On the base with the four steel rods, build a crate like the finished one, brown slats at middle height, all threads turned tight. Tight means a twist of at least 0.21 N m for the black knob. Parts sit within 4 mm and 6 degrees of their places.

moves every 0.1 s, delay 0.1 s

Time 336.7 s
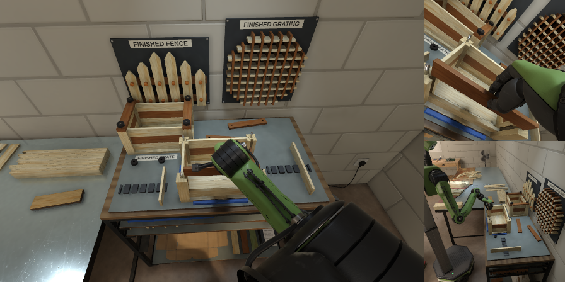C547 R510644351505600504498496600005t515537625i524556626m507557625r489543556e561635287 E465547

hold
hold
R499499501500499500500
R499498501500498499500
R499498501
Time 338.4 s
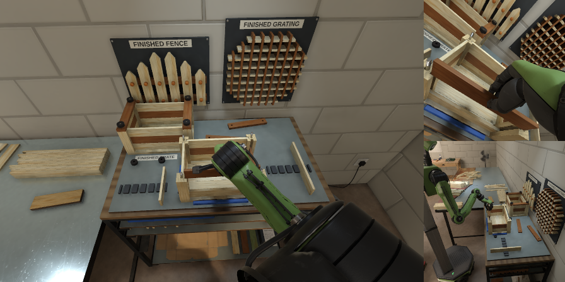C547 R511647351507600503495497600005t515537625i524556626m507557625r489543556e561635286 E465547

R499501500500500501500t501514496i499493498m499494497
R497501499
R498502499
R500502501
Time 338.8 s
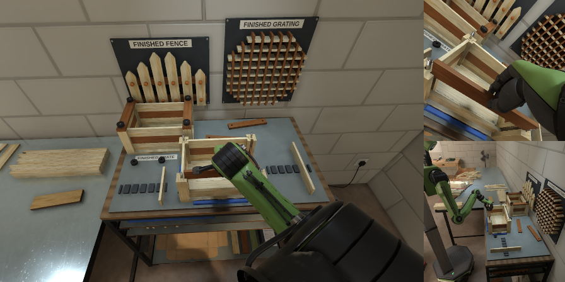C547 R510647351506600503495497600005t515537625i524556626m506557625r489543556e561635286 E465547

R501503500
R500503499
R500502499
R500501500
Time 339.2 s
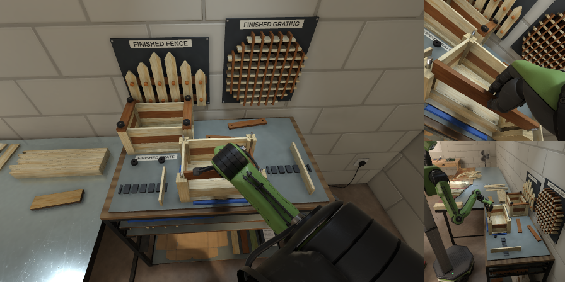C547 R510649351506600503495497600005t515537625i524556626m506557625r489543556e561635285 E465547

hold
hold
Rt502516494i498491497m499493497
Rt503524490i497488495m499489494
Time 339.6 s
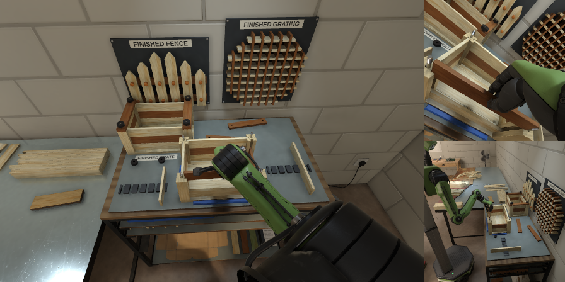C547 R510649351506600503495497600005t515537625i524556626m506557625r489543556e562635285 E465547

Rt503526489i497487495m499488494
Rt503527488i497486494
hold
hold
R500502500
